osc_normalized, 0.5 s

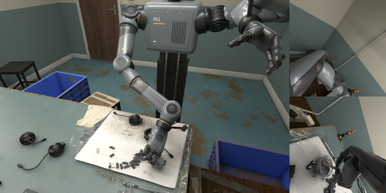R 615 33 45, 18 -43 -88, 98 8 16, 0, tips 17 34 108, 24 52 108, 6 44 65, -13 41 59. L 505 301 480, 84 -43 -32, -38 -90 23, 96, tips 17 13 122, 29 -106 123, 6 -107 125, -18 -107 121. Camera 1024 155 645, -78 -26 -56, -30 95 -1

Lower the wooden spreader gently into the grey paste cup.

[-0.003, 0.011, -0.053, 0.000, 0.000, 0.000, 0.99, 0.000, 0.000, 0.000, 0.000, 0.000, 0.000, 0.000, 0.000, 0.000, -0.001, 0.006, -0.006, 0.000, 0.000, 0.000, 0.000, 0.000, 0.000, -1.00, 0.000, 0.000, 0.000, 0.000, 0.000, 0.000, 0.000, 0.000, 0.000, 0.000, 0.000, 0.000]
